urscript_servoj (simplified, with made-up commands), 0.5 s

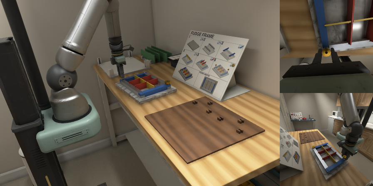R joints -8 36 45 115 -37 44 -106, 370 320 74, 0 0 -100, 3 -100 0, 29. Torso joints 542. Camera 32 -884 513, 31 85 -42, 91 -39 -12
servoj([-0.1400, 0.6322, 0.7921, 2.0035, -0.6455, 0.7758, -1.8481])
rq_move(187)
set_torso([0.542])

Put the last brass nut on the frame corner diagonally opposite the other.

servoj([-0.1567, 0.6504, 0.7701, 2.0068, -0.6645, 0.7544, -1.8259])
rq_move(211)
